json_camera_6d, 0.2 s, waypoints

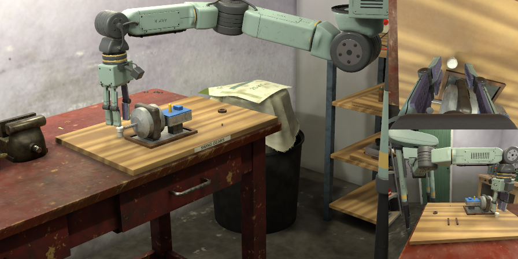R -198 -35 1695, 4 94 33, 53 -30 79, 42. Base. Camera 588, -4 -94 -33
{"arm": {"position": [-0.198, -0.035, 1.695], "rotation": [-0.844, -0.142, 0.516, 0.534, -0.301, 0.790], "gripper": 0.042}, "base": [0.000, 0.000, 0.000]}

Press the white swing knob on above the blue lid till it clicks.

{"arm": {"position": [-0.199, -0.035, 1.695], "rotation": [-0.845, -0.142, 0.516, 0.533, -0.300, 0.791], "gripper": 0.042}, "base": [0.000, 0.000, 0.000]}
